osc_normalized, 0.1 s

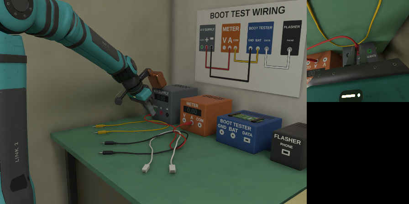R 569 440 50, 55 15 -82, -27 96 0, 9. Camera 153 -617 344, 36 91 -22, 93 -37 0

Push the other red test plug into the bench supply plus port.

[0.012, -0.005, 0.000, 0.000, 0.000, 0.000, 0.99]
